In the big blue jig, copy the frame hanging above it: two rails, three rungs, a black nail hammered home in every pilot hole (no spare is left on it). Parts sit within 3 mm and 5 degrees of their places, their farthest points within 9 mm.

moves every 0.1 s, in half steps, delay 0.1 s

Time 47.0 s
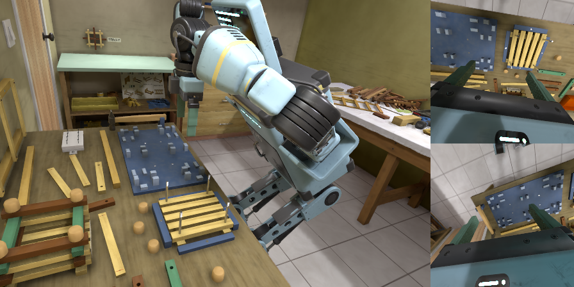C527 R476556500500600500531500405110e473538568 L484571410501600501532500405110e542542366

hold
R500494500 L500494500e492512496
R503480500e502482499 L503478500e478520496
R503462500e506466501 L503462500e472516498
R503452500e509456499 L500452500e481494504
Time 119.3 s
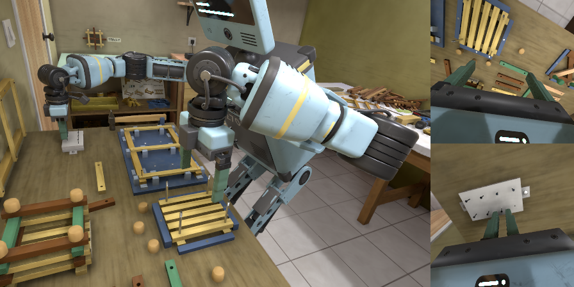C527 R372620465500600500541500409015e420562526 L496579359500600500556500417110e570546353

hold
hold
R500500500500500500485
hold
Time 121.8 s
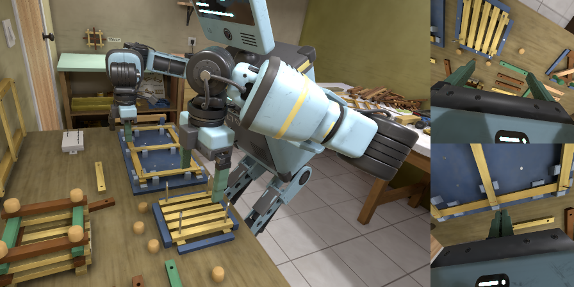C527 R441607447502600500540500409002e422550521 L496579359500600500556500417110e570546353

R601500472
R601500472
R599500473
R601500472500500497500
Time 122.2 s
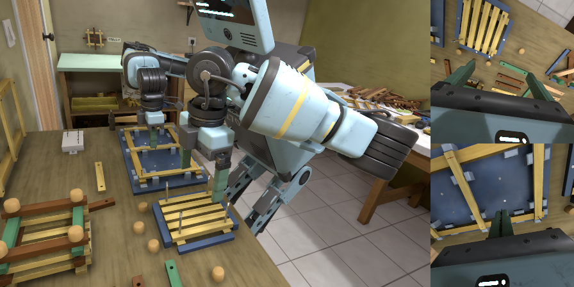C527 R462607442502600501540500409002e426549508 L496579359500600500556500417110e570546353

R601500472e534488434
R596502473
R584510477
R570520482
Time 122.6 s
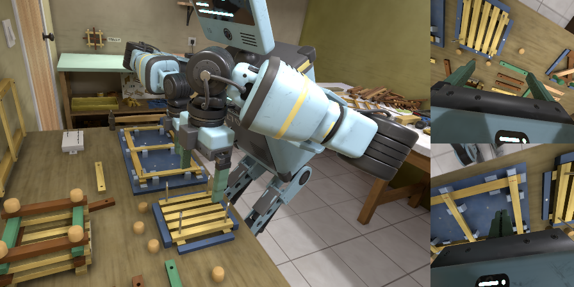C527 R483607436503600501540500409002e434548494 L496579359500600500556500417110e570546353

R548524488
R529522492
R512512496
hold
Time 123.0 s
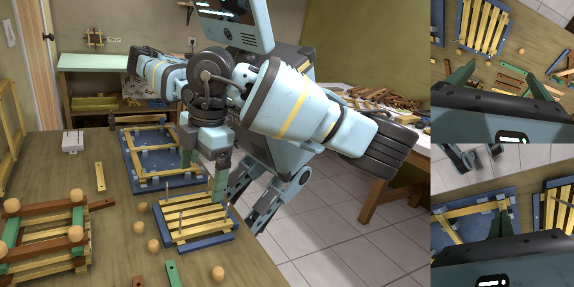C527 R493612433504600501540500408002e438550488 L496579359500600500556500417110e570546353

hold
hold
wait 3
R501506502
R502512503
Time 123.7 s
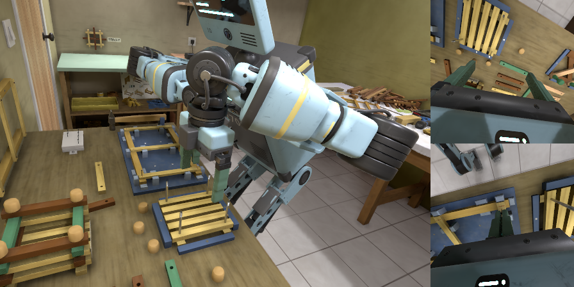C527 R493612434504600501540500408002e437550489 L496579359500600500556500417110e570546353

R502516503
R501514502503498500500
R500512500
R500514500500500500500
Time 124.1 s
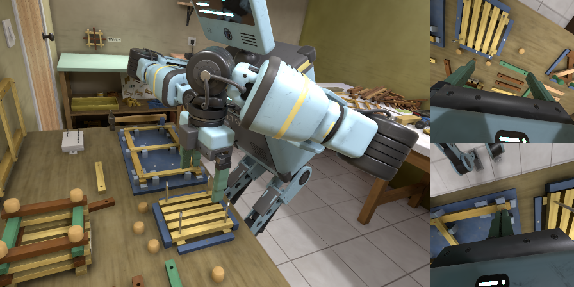C527 R493614434503600502541501409002e438551488 L496579359500600500556500417110e570546353

R500518500
R500518500
R500514500
hold
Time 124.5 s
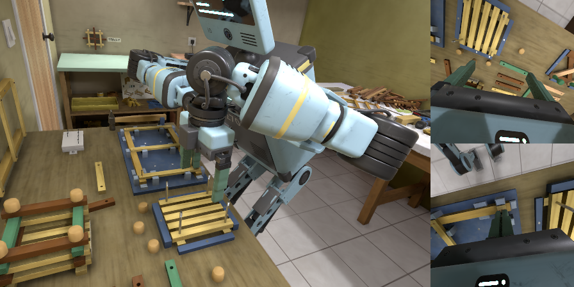C527 R493616434504600502541500409002e437552488 L496579359500600500556500417110e570546353

hold
R500500500
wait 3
R500500500500500500513
hold
hold
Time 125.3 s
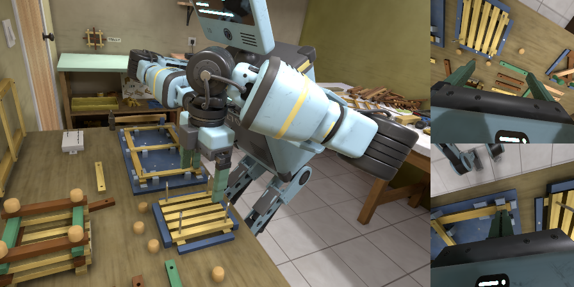C527 R493616434504600502541500409015e437552488 L496579359500600500556500417110e570546353

hold
R499496498
R497486500
R490474503
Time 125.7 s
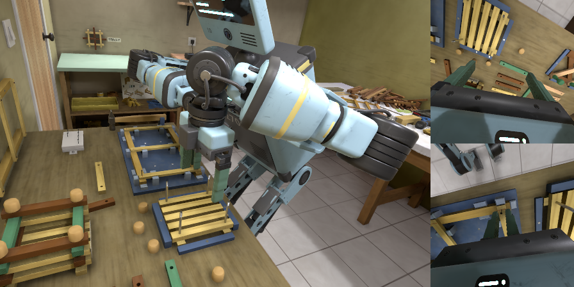C527 R493615434504600502541500409015e437552488 L496579359500600500556500417110e570546353

R467460509
R438460517
R414480525
R399498528
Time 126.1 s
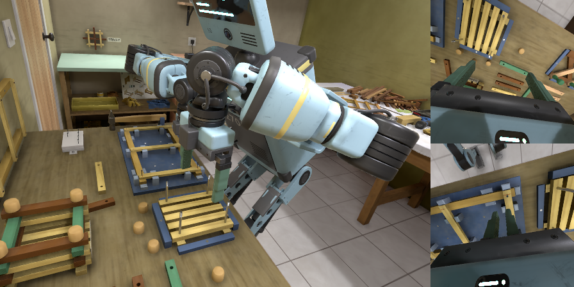C527 R481608437503600502541500409015e432549497 L496579359500600500556500417110e570546353

R395504529500500503500
R393504530e466506573
R394504531e473504569
R395504529e478504565
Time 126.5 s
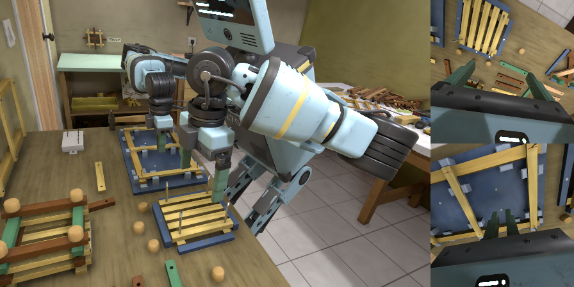C527 R458609443502600501541500409015e424551513 L496579359500600500556500417110e570546353

R395506529
R395506529
R395504529500500503500
R395504529
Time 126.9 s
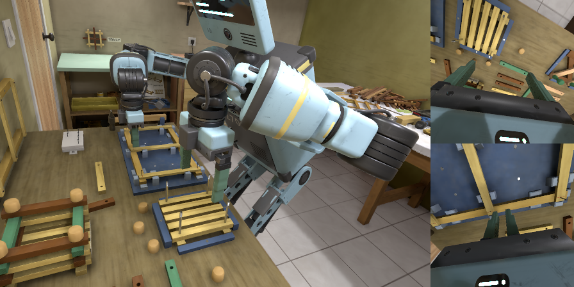C527 R435610449502600501541500409015e421553525 L496579359500600500556500417110e570546353

R395504529498500501500
R397504527498500501500
R395504529e497504527
R398504529e500498520
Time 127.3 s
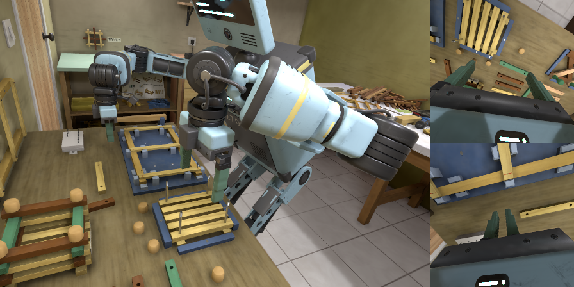C527 R413611456501600500541500409015e420555532 L496579359500600500556500417110e570546353

R398506529500500503500e499502513
R401510527
R411518524
R427518518
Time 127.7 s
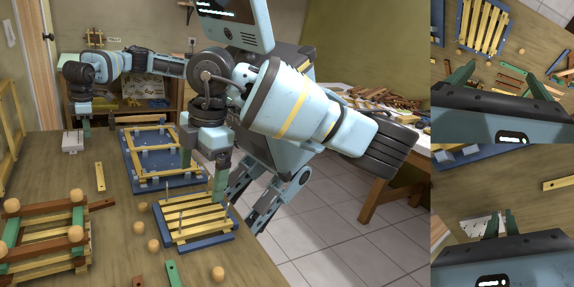C527 R391613461501600500541500409015e420557533 L496579359500600500556500417110e570546353

R450520513
R473518507500500503500
R490510503
hold
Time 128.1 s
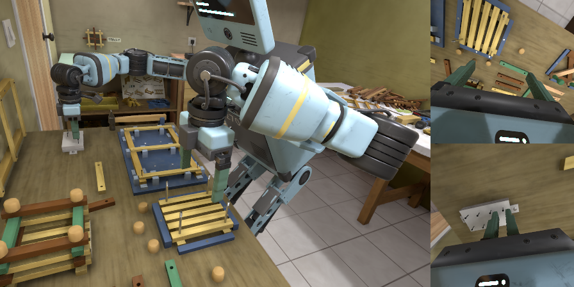C527 R384616463500600500541500409015e420559532 L496579359500600500556500417110e570546353

hold
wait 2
R499508496
R497518492
R498524494
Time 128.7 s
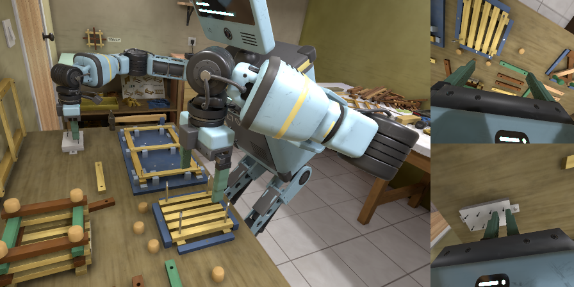C527 R384617463499600500541500409015e420560531 L496579359500600500556500417110e570546353

R499520498
R500512500
hold
hold
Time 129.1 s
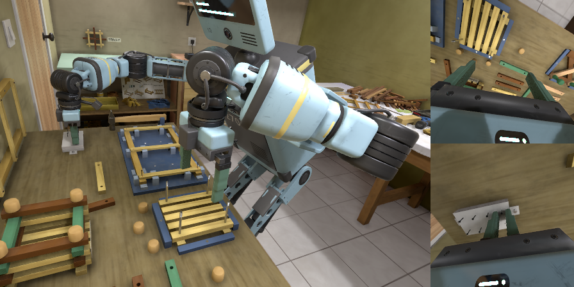C527 R384621462500600500541500409015e419561531 L496579359500600500556500417110e570546353

hold
R500500500500500500485
hold
hold
hold
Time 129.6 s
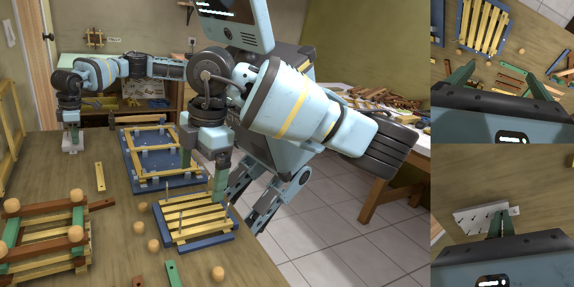C527 R384621462499600500541500409003e420561531 L496579359500600500556500417110e570546353

R500492500
R500480500
R504462499
R513444498
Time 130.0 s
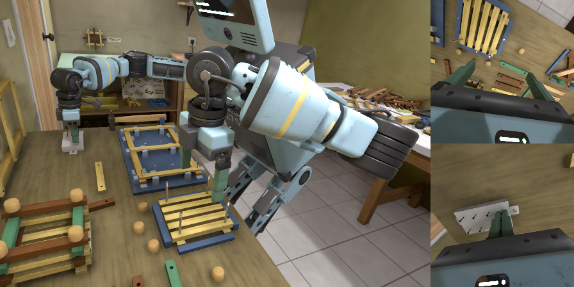C527 R384618462499600500541500409002e420559531 L496579359500600500556500417110e570546353

R537444493
R568460488500500497500
R589478488
R594490487
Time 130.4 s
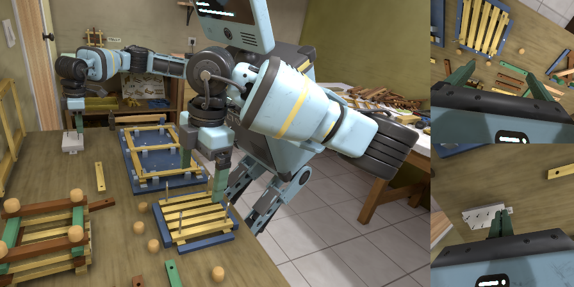C527 R394608461500600500541500409002e420555534 L496579359500600500556500417110e570546353

R597496485500500497500e501488504
R599496483502500496500
R599496483
R597498485500500497500
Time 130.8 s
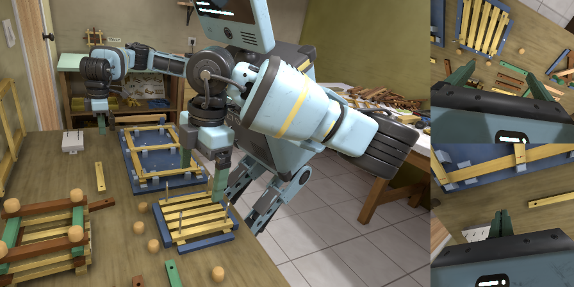C527 R416607458501600501541500409002e420553534 L496579359500600500556500417110e570545353

R587504487
R572512490500500497500
R551522493
R528526495
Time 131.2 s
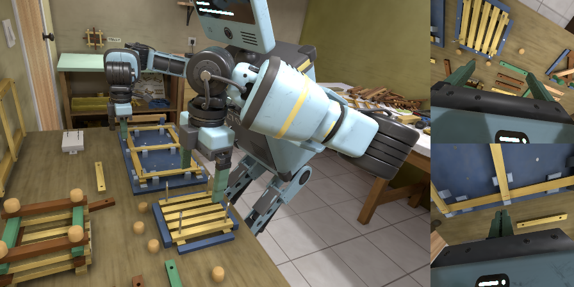C527 R433608455502600501541500409002e420554531 L496579359500600500556500417110e570545353

R512520499e499502496
R503508500
hold
hold
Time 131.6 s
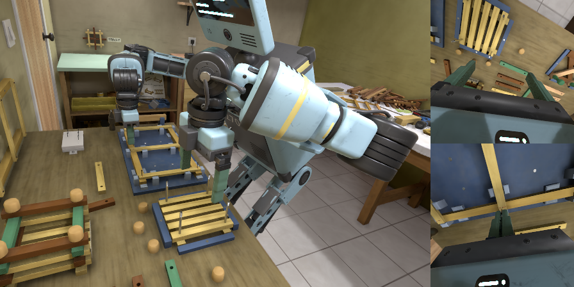C527 R436612455503600501541500409002e420554530 L496579359500600500556500417110e570546353

hold
R500502500
hold
hold
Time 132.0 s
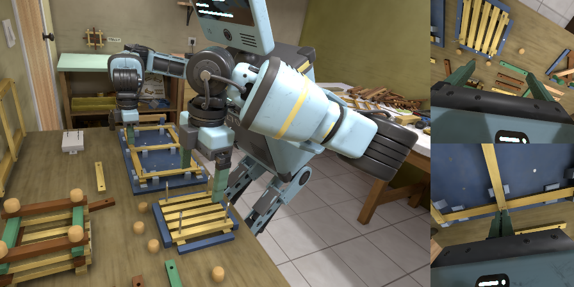C527 R436612455503600501541500409002e420554530 L496579359500600500556500417110e570546353

hold
R499504498503500500500
R500508497504500502500
R500512497
R500514497
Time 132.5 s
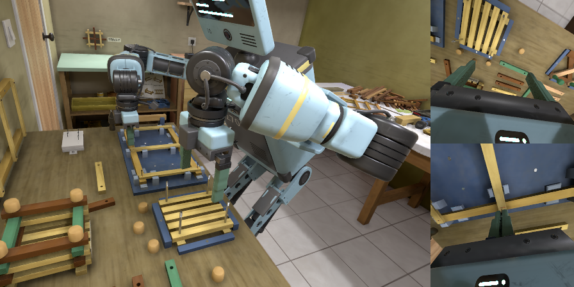C527 R436613454502600503541502409002e420554529 L496579359500600500556500417110e570546353

R500514500502500499500
R500514500
R500518500
R500520500
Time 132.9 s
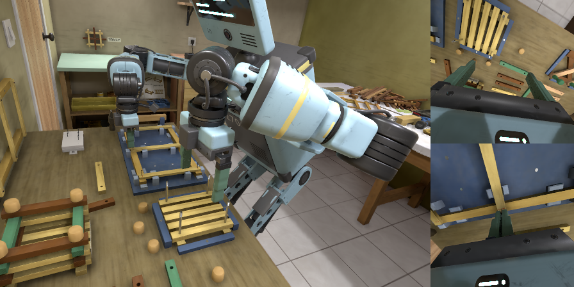C527 R436615454502600503541502409002e420555528 L496579359500600500556500417110e570546353

hold
hold
hold
R500500500
hold
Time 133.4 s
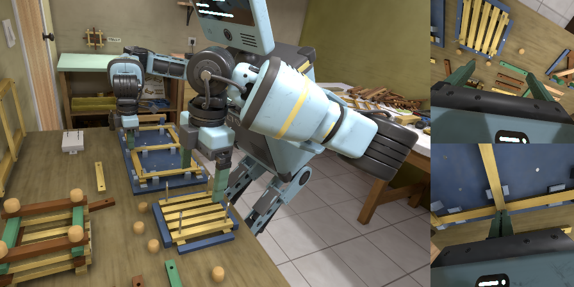C527 R436616454502600504541502409002e420556528 L496579359500600500556500417110e570546353

hold
hold
R500502500500500500513
hold
hold
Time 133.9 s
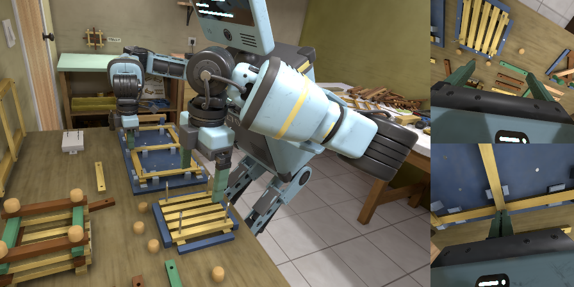C527 R436616454502600503541502409013e420556528 L496579359500600500556500417110e570546353

hold
R500496500
R498486501
R492472503
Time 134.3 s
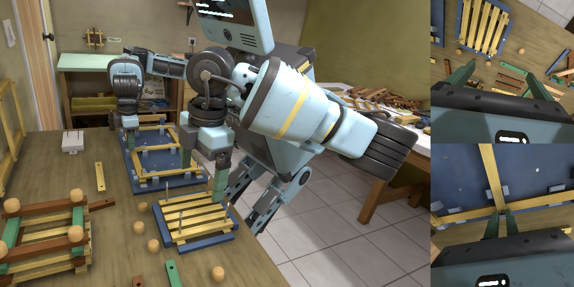C527 R436615454502600503541502409015e420555528 L496579359500600500556500417110e570546353

R482456506
R461454511498500501500
R432474519
R411496527
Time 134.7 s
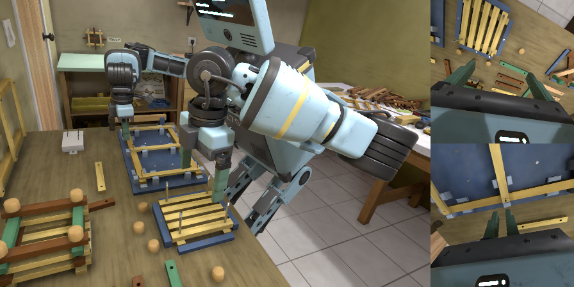C527 R427607456502600503541502409015e420553532 L497579359500600500556500417110e570546353

R402508528497500500500
R402510528
R404510527498500501500e498502518
R404512527
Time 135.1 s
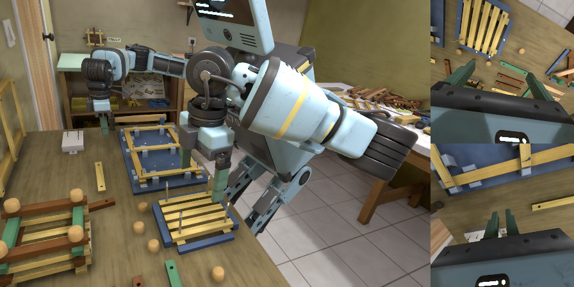C527 R406609463502600501541500409015e420555538 L496579359500600500556500417110e570546353

R404514527498500501500
R408518526497500502500
R421520524
R440522519
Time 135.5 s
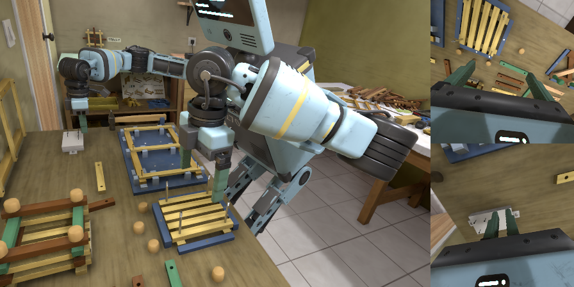C527 R387612468501600500541499409015e419558538 L496579359500600500556500417110e570546353

R461524511
R479520505
R491510501
hold
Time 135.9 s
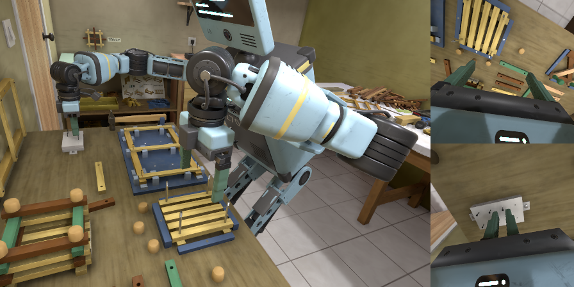C527 R381616470501600500541499409015e419560537 L496579359500600500556500417110e570546353

hold
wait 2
R500508497
R499518496
R499524496
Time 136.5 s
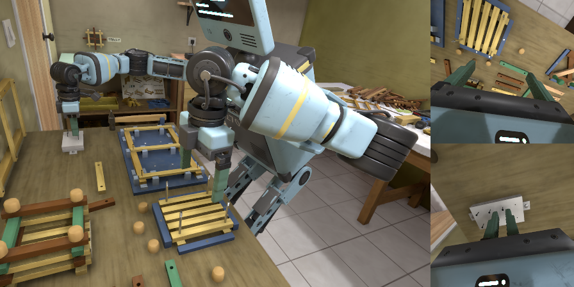C527 R381617469501600500541499409015e419561536 L496579359500600500556500417110e570546353

R499520498
R500512500
hold
hold
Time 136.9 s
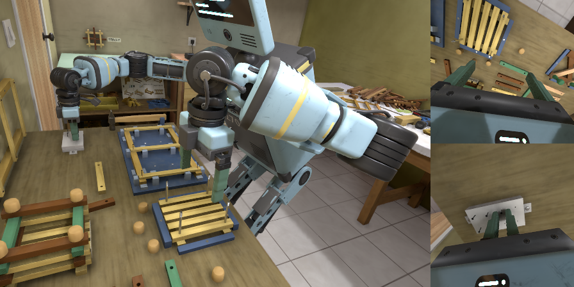C527 R381621469501600500541499409015e419562536 L496579359500600500556500417110e570546353

hold
R500500500500500500485
hold
hold
hold
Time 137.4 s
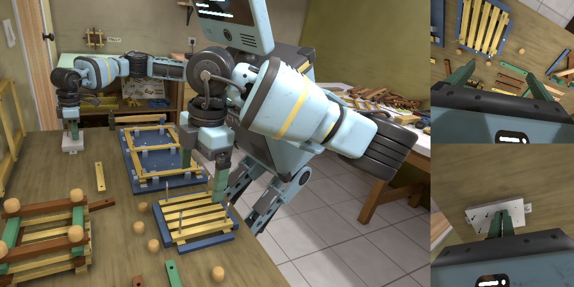C527 R381621469501600500541499409003e419562536 L496579359500600500556500417110e570546353

R500490500
R500476500
R507458500
R523442501
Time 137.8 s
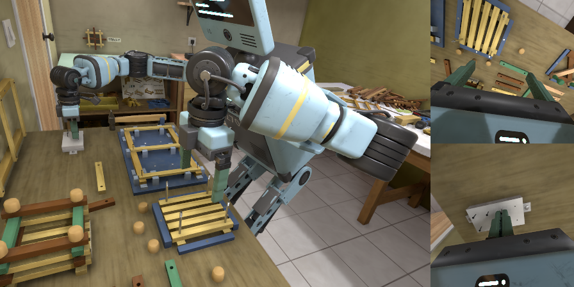C527 R381617469501600500541499409002e419560536 L496579359500600500556500417110e570546353

R548444502
R578462503e502476538
R598484503e502486538
R606494503500500497500e502492533
